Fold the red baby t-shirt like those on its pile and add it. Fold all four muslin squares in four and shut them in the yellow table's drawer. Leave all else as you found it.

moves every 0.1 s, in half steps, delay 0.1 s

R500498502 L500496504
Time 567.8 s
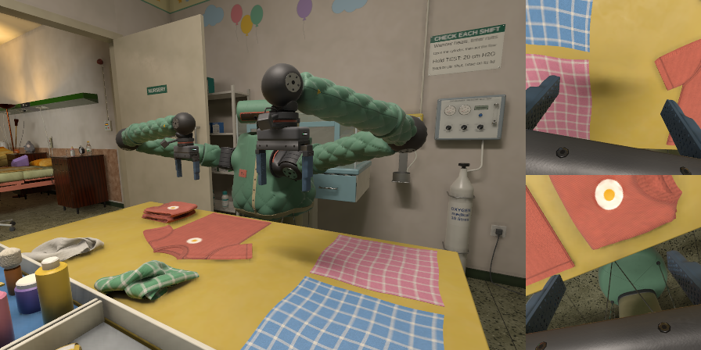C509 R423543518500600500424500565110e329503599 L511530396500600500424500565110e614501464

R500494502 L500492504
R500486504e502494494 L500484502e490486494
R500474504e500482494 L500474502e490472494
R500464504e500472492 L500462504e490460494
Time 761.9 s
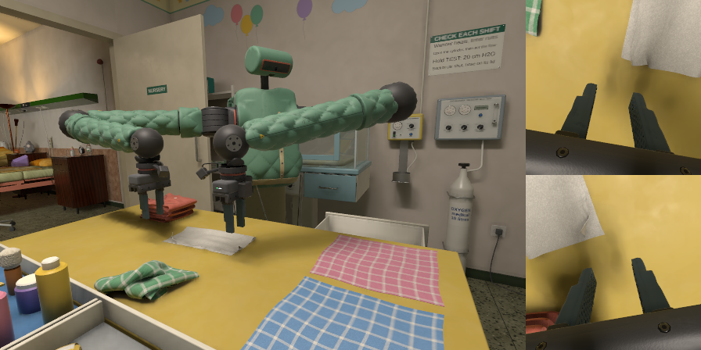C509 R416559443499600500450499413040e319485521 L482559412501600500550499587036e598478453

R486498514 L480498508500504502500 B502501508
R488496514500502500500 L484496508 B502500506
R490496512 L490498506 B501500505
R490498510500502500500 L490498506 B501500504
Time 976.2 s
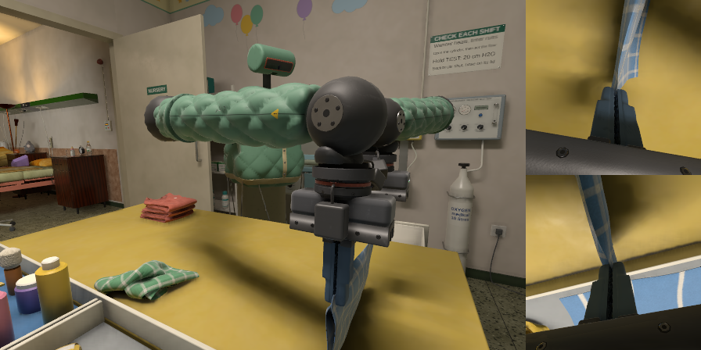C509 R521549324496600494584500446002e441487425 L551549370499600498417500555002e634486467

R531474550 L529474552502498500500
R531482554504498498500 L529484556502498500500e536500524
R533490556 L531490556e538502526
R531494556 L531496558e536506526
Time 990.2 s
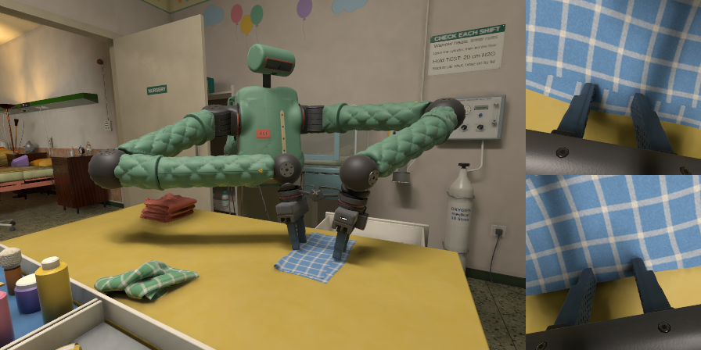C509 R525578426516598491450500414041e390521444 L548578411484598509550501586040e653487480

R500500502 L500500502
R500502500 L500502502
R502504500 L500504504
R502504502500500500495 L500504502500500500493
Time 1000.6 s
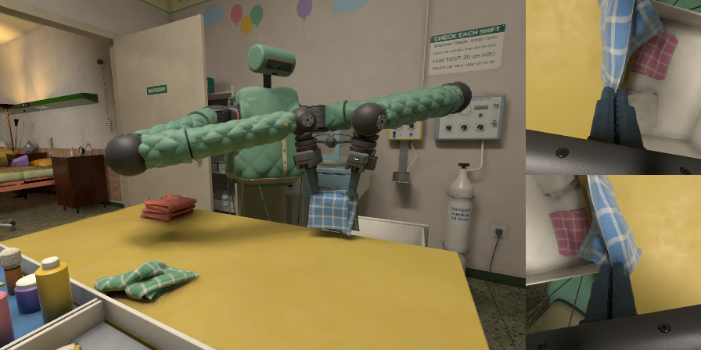C509 R541546451519598495450505413002e408511434 L564546438487598515551494586002e673470502

hold
hold
L498498502
hold
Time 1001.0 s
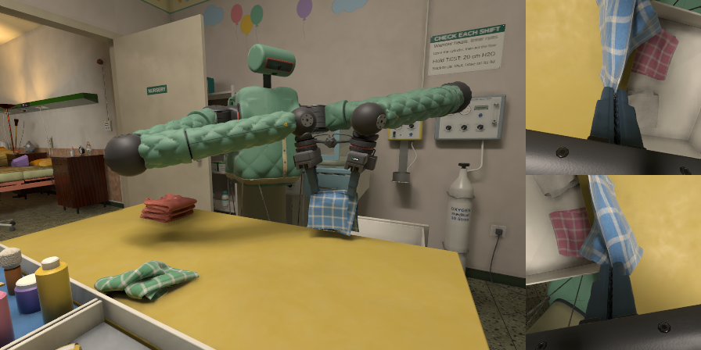C509 R541546451519598495450505413002e408511434 L563545438487598515551494586002e673470501

hold
hold
hold
hold
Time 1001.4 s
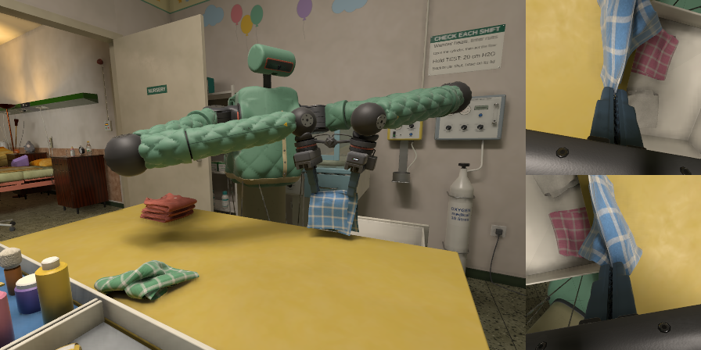C509 R541546451519598495450505413002e408511434 L563546438487598515551494586002e673470501

hold
hold
hold
hold
hold
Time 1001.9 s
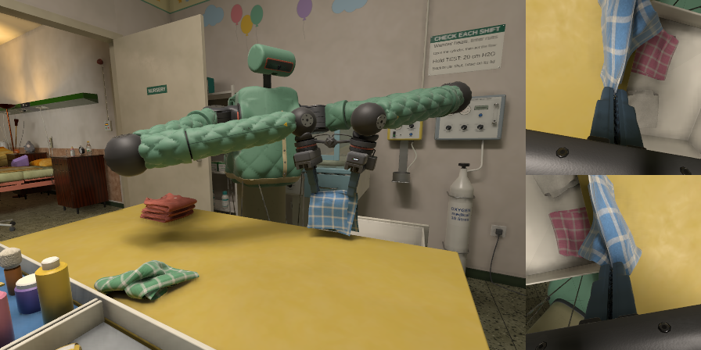C509 R541546451519598495450505413002e408511434 L563546438487598515551494586002e673470501

hold
hold
Re496484498
Re494458494
Re492440492
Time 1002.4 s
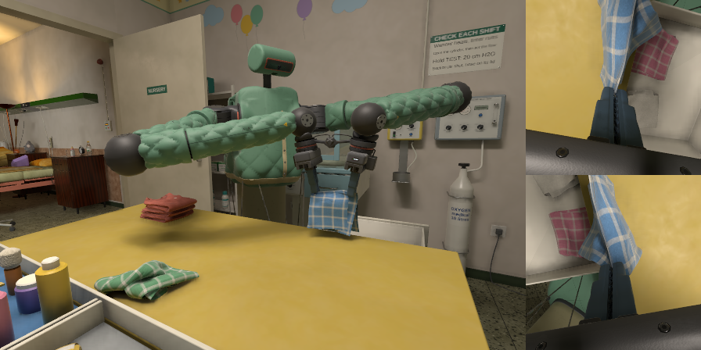C509 R541546451519598495450505413002e408509434 L563546438487598515551494586002e673470501

Re492434492
Re496436494
Re498438496
Re500434496
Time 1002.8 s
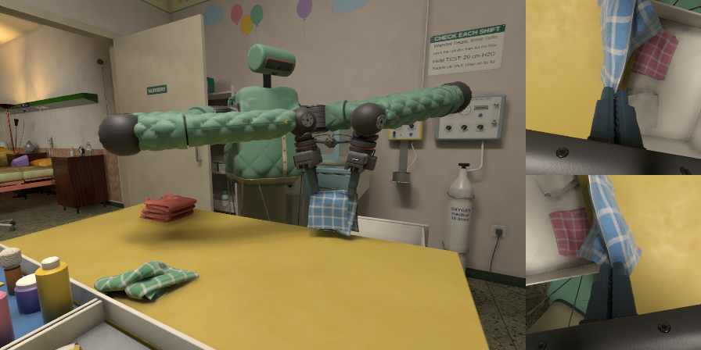C509 R541546451519598495450505413002e407495432 L563546438487598515551494586002e673470501

Re498434498
Re502436500
Re506424500
Re508432500
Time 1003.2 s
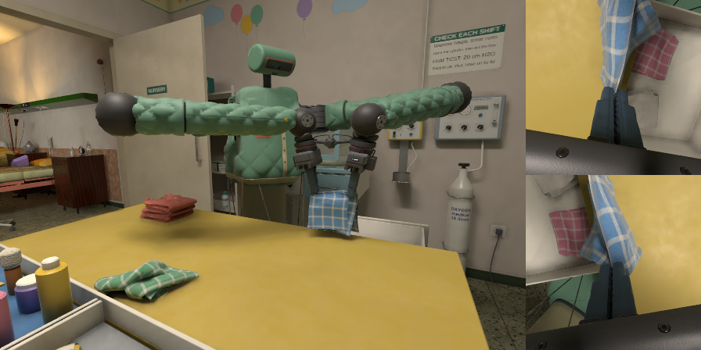C509 R541546451519598495450506413002e407481432 L563546438487598515551494586002e673470501

Re508440502
Re512434504
Re512444504
R498494502e506462502
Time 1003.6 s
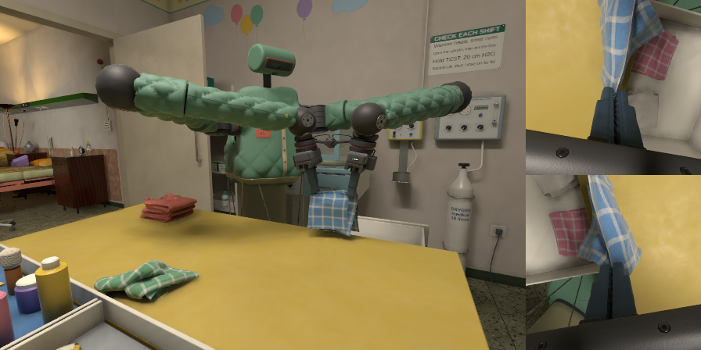C509 R540546451519598495450505413002e409466432 L563546438487598515551494586002e673470501

Re504488500
hold
hold
hold
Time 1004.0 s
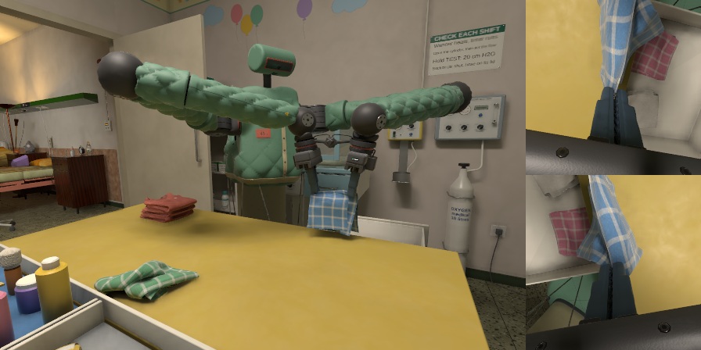C509 R540546451519598495450505413002e410460433 L563546438487598515551494586002e673470501

hold
hold
hold
hold
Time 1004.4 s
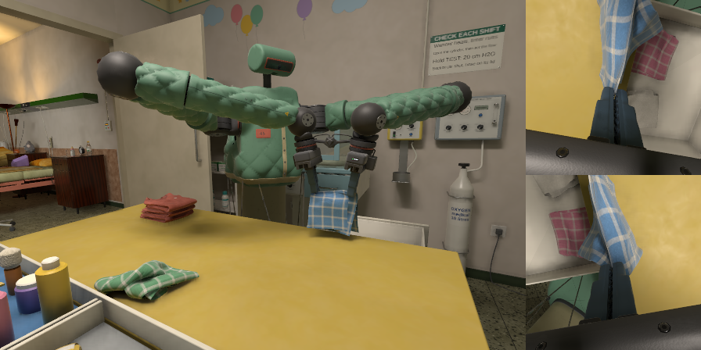C509 R540545451519598495450505413002e410460433 L563546438487598515551494586002e673470501

hold
hold
hold
hold
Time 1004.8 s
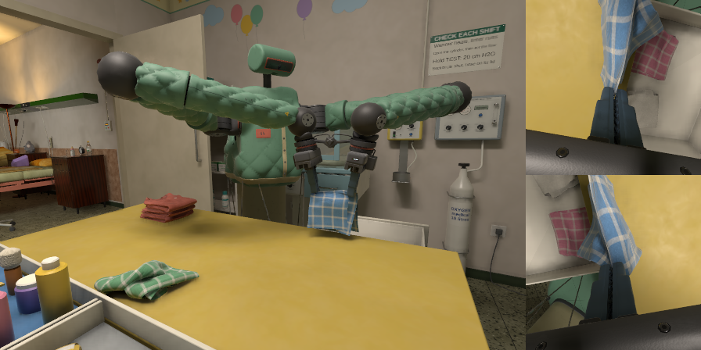C509 R540546451519598495450505413002e410460433 L563546438487598515551494586002e673470501

hold
R504496512502500498500 L504496512
R510496524 L510496524502502498500
R520496540504498498500 L520494538504502498500
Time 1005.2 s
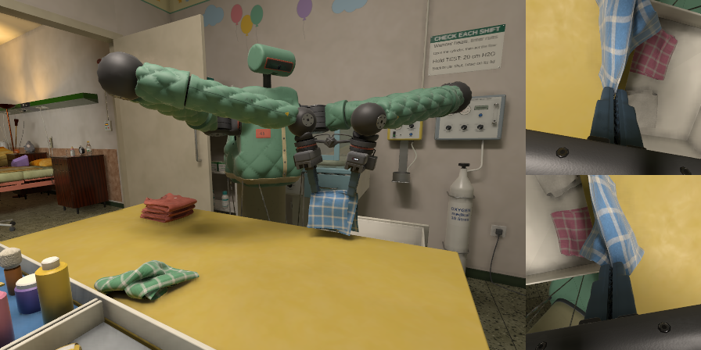C509 R541545453520598496450507413002e410460433 L564545439487598515551494586002e673470502

R527496550506498496500 L527494548506502496500e516500522
R529496554506498496500 L529494554506500496500e520498528
R529494554506498496500 L529496554508502496500e518502526
R529494554508498496500 L529496554508502496500e520506528
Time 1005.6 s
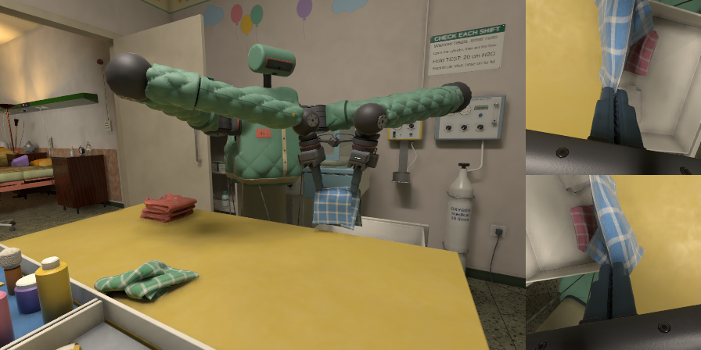C509 R547545462522598499452510413002e416461431 L570545449489598518552490585002e678469508

R527496554508498496500 L529496554508502496500e518504528
R527496554508498494500 L527496552508502496500e518502528
R527498554508498494500 L527496552508502494500e516502526
R529496554508498494500 L527496552508502494500e518506528
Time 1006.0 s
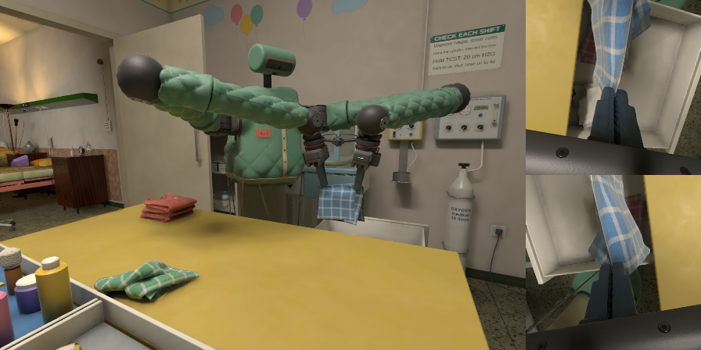C509 R553545473525597505453517413002e424462429 L576545460492597524553484583002e682469515

R529498554508498496500 L529496554508502494500e518506530
R529498554508498496500 L529498554508502494500e518506530
R529498554510498494500 L529498554510502494500e518506530
R527498552510498494500 L527500552510502494500e516506528
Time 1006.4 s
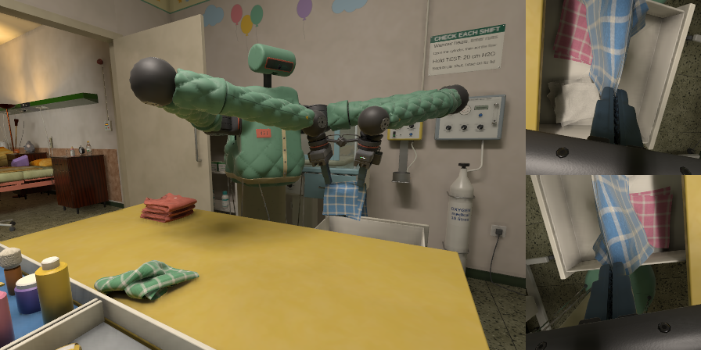C509 R560545484528595511455523414002e432465427 L583545470496596529553477582002e687469523

R525498554510498494500 L527498552510502494500e516504530
R527498554510498494500 L527496552510502494500e512500528
R529500554510498494500e540524496 L529498554510502494500
R529500554510498494500 L529500554510502494500
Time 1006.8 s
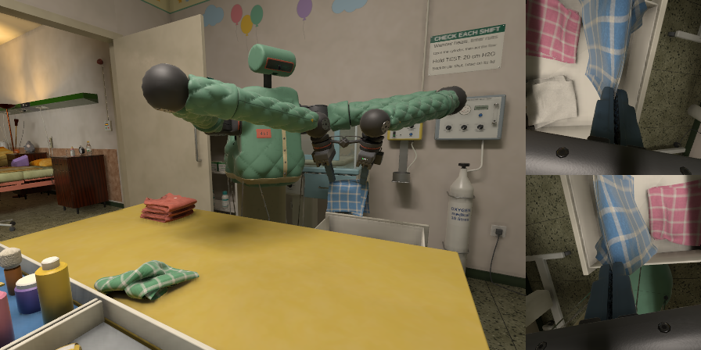C509 R566545495531593518457531415002e439469426 L589545481500593536553470579002e690469530

R529498554510498494500 L529500554510504494500
R527502554510498494500 L529502552512504494500
R527500554510498494500 L527500552512502494500
R527500552510498494500 L527500552510502494500
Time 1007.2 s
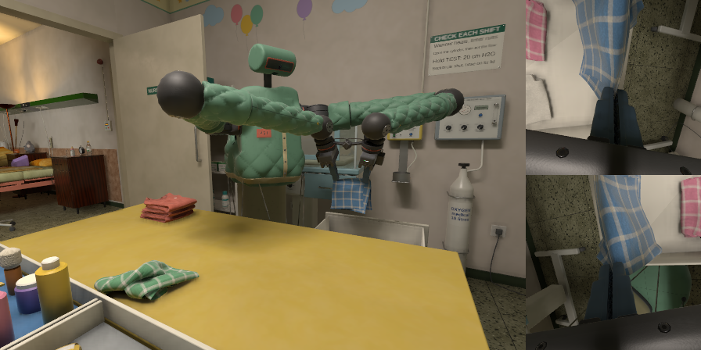C509 R572545506535590525460538417002e448474425 L595546492504590543554462575002e694470538

R527500552510498494500 L527500554510502494500
R527502554510498494500e540532502 L527500554508502494500
R527502554510498494500e542530504 L529500552508502494500
R527502554508498494500 L527502552510502494500e512508536
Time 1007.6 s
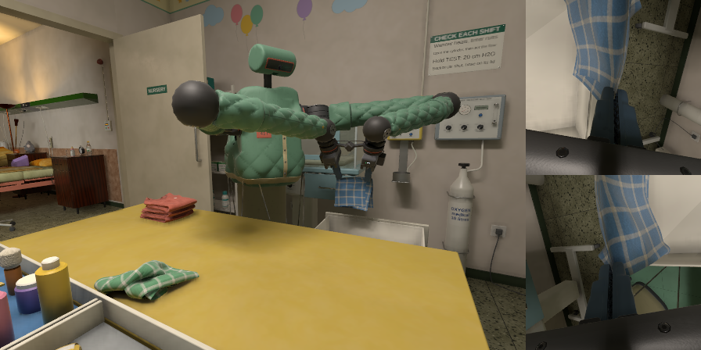C509 R579546516538587532462546419002e457479425 L602546503509587548553455572002e697473547

R527502554508498494500 L527502552510502494500e510506536
R527504552508498494500 L527504550508502494500e510510540
R527508552510498494500 L527508552508502494500e513516546
R529506552510498494500 L529506552510502494500e508512540
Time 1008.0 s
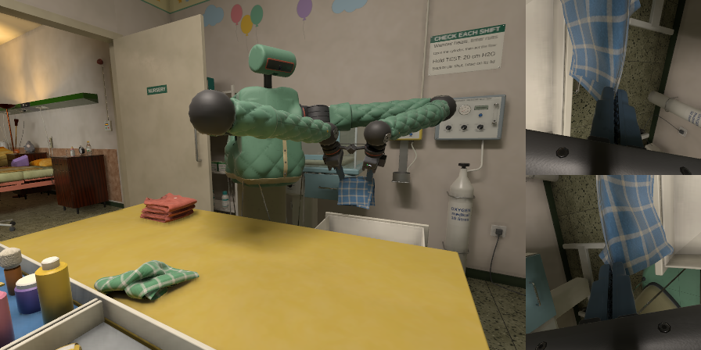C509 R585548527541583537466552422002e467485426 L608548514512584553552449568002e699475556

R525514550508498496500 L527512550510502494500
R523526544508498496500 L523524544508502494500
R518538538508498494500 L518536536506502494500
R510544526508498494500 L512544524508502496500
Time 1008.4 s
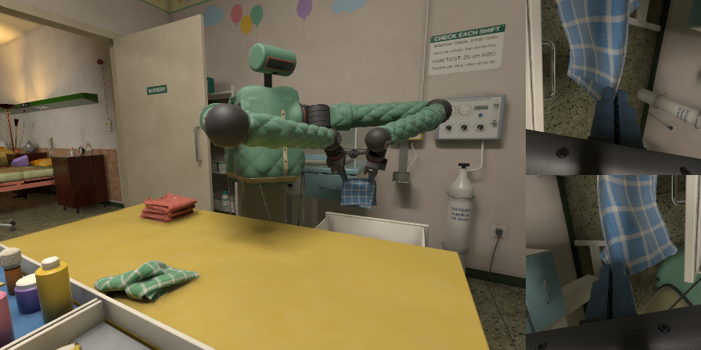C509 R591552537543580543468558425002e475493428 L614552523516580558551443564002e701478564

R504550516508498496500 L504552516508502496500
R496554502506498496500 L496552502506502496500
R492554492506498496500 L492552490504502496500
R484542478 L484542476
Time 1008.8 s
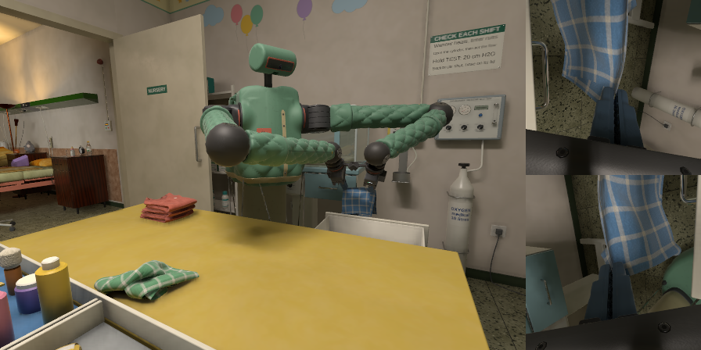C509 R592563539545576547472562427002e475505429 L615563525519576562550438560002e701482562

R476534466 L476534464e483504428
R472524458 L471524456500500500500e483500424
R469520452e448494491 L469520452e479502424
R469518454e450494493 L471518454e479506432
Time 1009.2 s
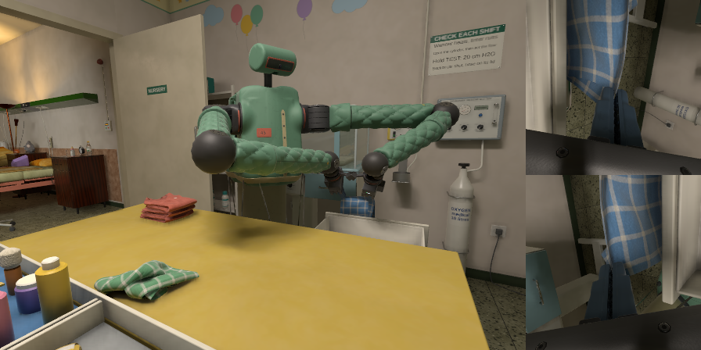C509 R587570531545575549472563428002e466510429 L610571517520575563549437560002e698483548

R471520456e452494495 L471518456
R476520462 L474518462
R478518468 L478516468
R482510476 L484510476
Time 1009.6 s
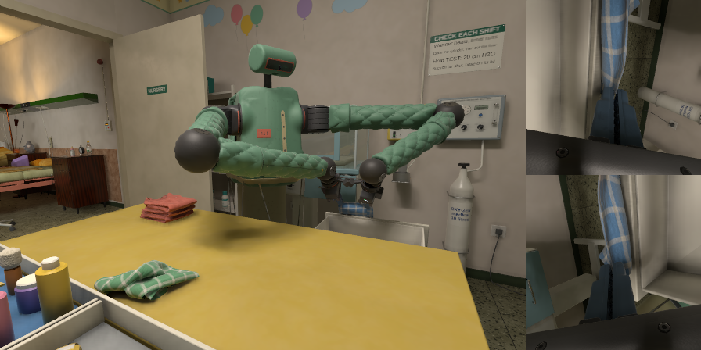C509 R582575522545575549472563428002e456509427 L605575508520575563550437560002e693484535

R488506486 L488506484
R494502494 L494502492
hold
hold
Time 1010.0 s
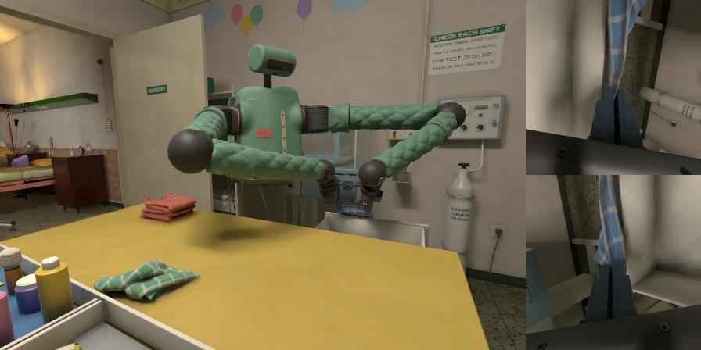C509 R580577519545575548472563428002e451509427 L603577505520575563550437560002e691485530

hold
hold
hold
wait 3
R496504498 L496502498
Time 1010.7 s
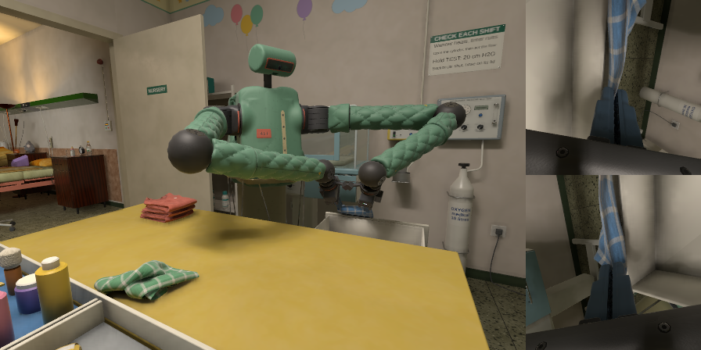C509 R580576519545575548472563428002e451509427 L603577505520575563550437560002e691485530

R494510494 L494510494
R490518490 L492518490
R490524488 L492522488
R490528486498500500500 L490526486498500500500
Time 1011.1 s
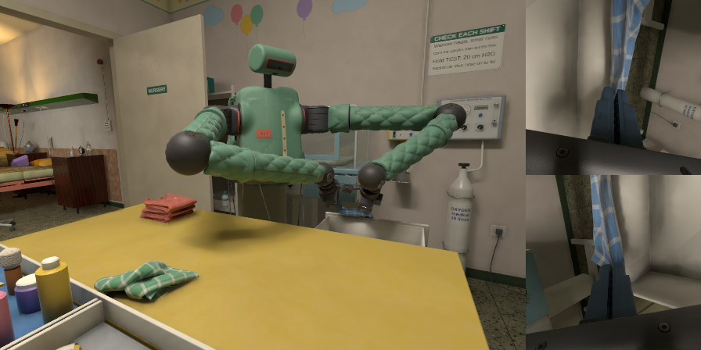C509 R579579517545575548472563428002e450510428 L602580504520575563550437560002e690487528

R490528486 L490526484
R490526486498502500500e490506502 L490526486498500500500
R488526486498502502500e492506502 L490526486498500500500
R488526486496500502500e492508502 L490526486496500500500
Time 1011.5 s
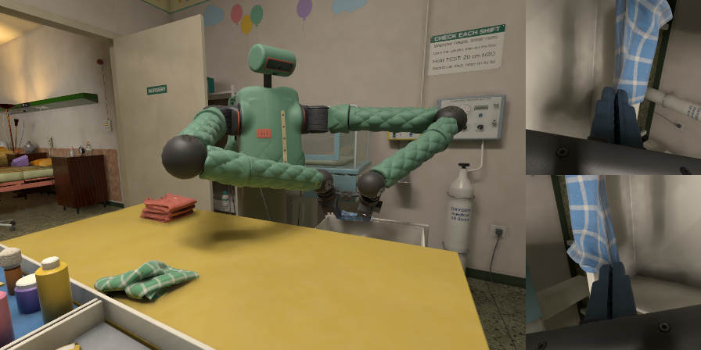C509 R577586514545576547471562427002e447513428 L600586500520576562550438560002e688490524

R488528488496500502500e494510502 L490528486494500502500
R490528486494502502500 L490526486494498504500e492510486
R490528486492502504500 L490526486492498504500
R490528486490502506500 L490526486490498504500
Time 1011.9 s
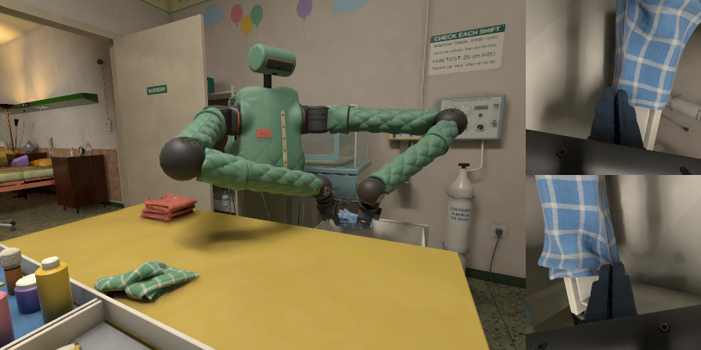C509 R576592510544578544470559425002e446514428 L599592497517578560550441563002e686492521

R488526488490502506500 L490526486490498506500
R488524486488502506500 L488524484488498506500
R488524484488502508500 L486524482486498506500
R486522482486504508500 L486522480486496508500
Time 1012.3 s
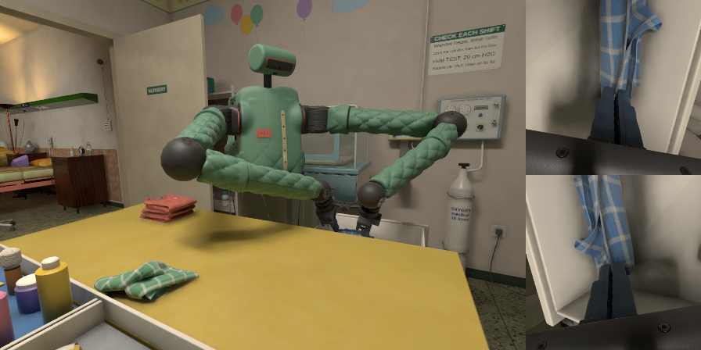C509 R574598507541583537466552422002e446514428 L596598494513583554552448568002e686495521

R484520480484504508500 L486520480484496510500
R484518476482504510500 L486518478482496510500
R484516476482504512500 L484516476480496510500
R482512476482504510500 L484512474482496510500
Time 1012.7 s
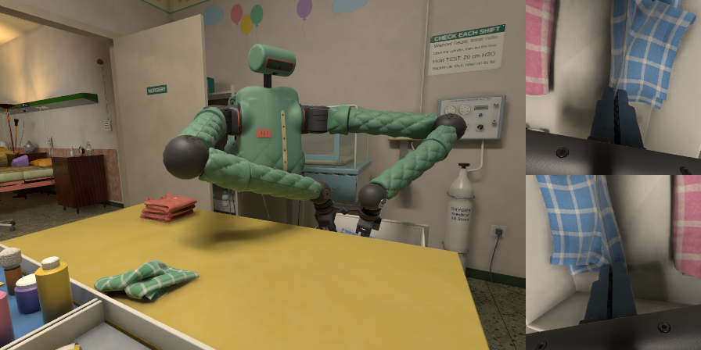C509 R571603502536589527461540417002e448513428 L594603489506590544553460575002e687497522

R482510474482504510500 L482508474484496510500
R484506476484504508500e514478496 L484506476484498508500
R486504480488502508500 L486504480486498506500
R488500486490502506500 L488500484490498504500
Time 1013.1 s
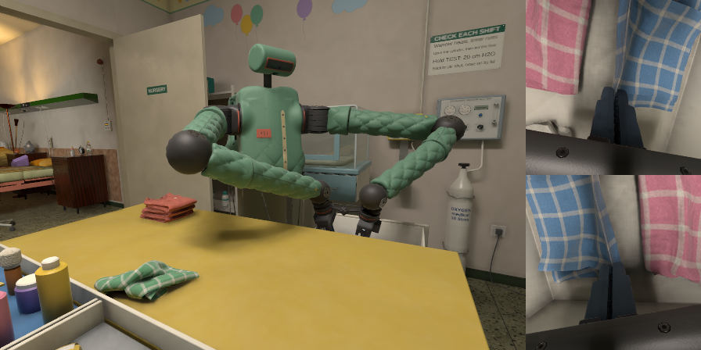C509 R568605497531594515456528415002e450509427 L591605483499594533554472580002e687499524

R492500492494502504500 L492498490494498504500
R494498496
L498498500
hold
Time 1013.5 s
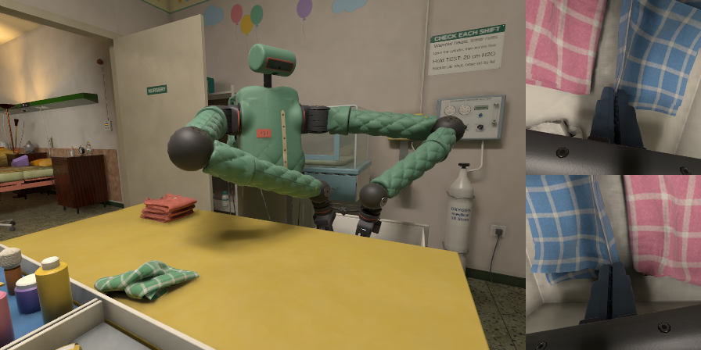C509 R566605495528595511455524414002e452507427 L589606481496595530553476581002e688499525

R498498502
R498498502498500500510 L498498500500500500510
R496498498498500500508 L496496498498500500507
R494498496498500500509 L494496496498500500516
R494496494498500502500 L494496494498498500500e496498490
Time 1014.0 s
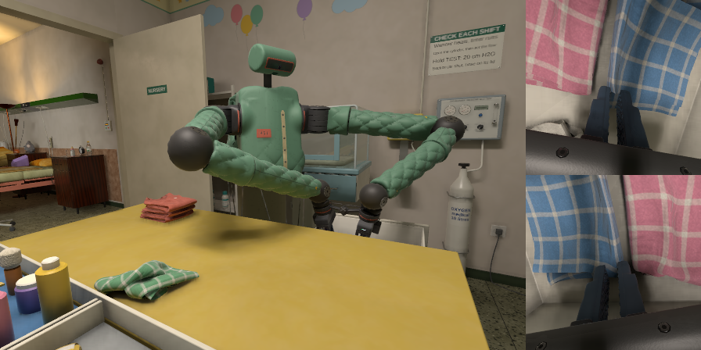C509 R566606495528595511455523414012e452507427 L589606481496595530553477581012e688499525

R494496494496500502519 L494496492498498502519e496496490
R494496492 L494494492
R494496492496500502500 L492494492496500502500
R494492492494500504500 L492492492494500502500
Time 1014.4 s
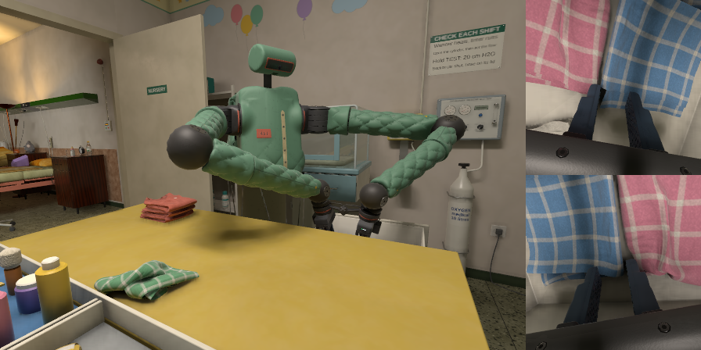C509 R565605493527596509454521414028e451506427 L588605479495596529553478582028e687498524

R494488492494502504500 L492490492492498504500
R492484492494502504500 L492484492492498504500
R490480490494502504500 L492478492494498504500
R490476490492502502500 L492476490494498504500
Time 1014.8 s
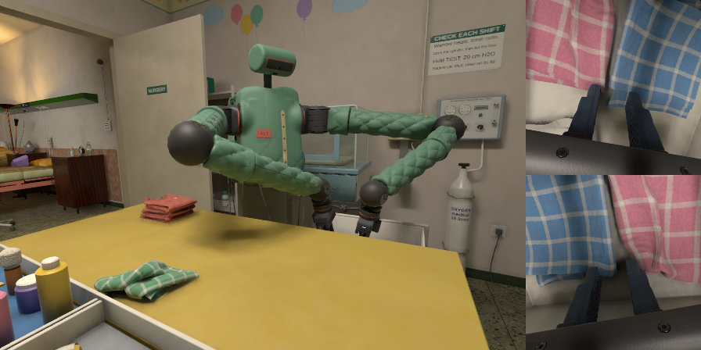C509 R564604491525597505453516413028e452503426 L587604477492597524552484584028e688498525

R492474490492502502500 L492474488494498502500
R492462492492502504500e510460496 L492460492492498502500
R496446496492502506500 L494446496492498504500
R498438498492500506500 L496438498492498506500
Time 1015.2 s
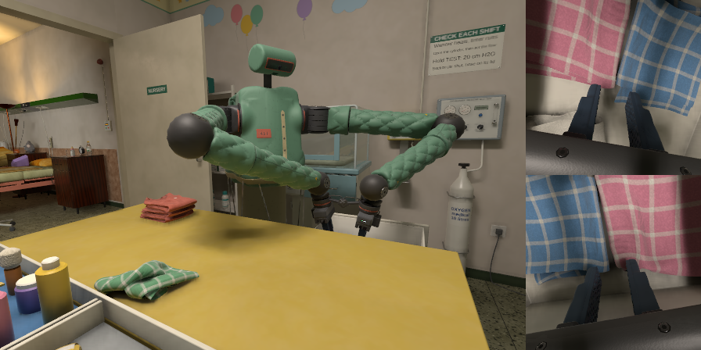C509 R563598489522597500452511413028e453497426 L586598475490598519552489585028e689496527

R496442502492500504500 L496440500492500504500
R496462502 L496462500496500502500
hold
hold
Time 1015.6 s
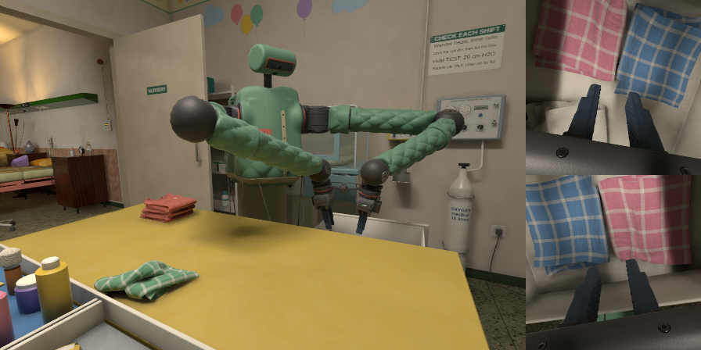C509 R562587488520598494451505413028e455488425 L585587475487598514551495586028e692492532

hold
R498480500500498502500 L500482502498498500500
R496458498500496502500 L500464502498494500500
R492432496500492502500e486444500 L498446500498490498500e504476506
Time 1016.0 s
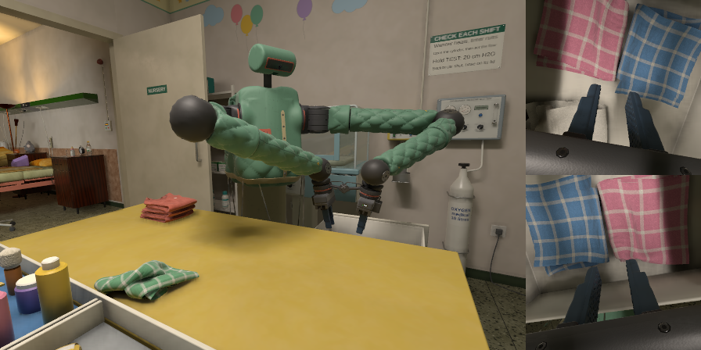C509 R562586488519598495451505413028e455487425 L585586474486598514551495586028e692492533

R486418492500488502500e478430500 L496434498496486498500e504470504
R480410486500486504500e468424502 L498428496496484498500
R474414482500482504500e462432506 L500430496496482498500
R466426476500476506500 L500440494498478498500
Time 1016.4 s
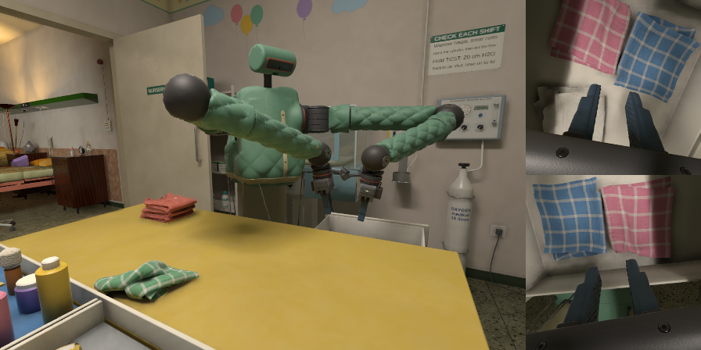C509 R560571486517598496458504409028e451473425 L586574474486599510543497590028e693486536

R456436469500470506500 L498450492498474498500
R446450463500466506500 L498462494498472498500
R436458459500466506500 L498468494498474498500
R429466457500466504500 L498474494498476498500
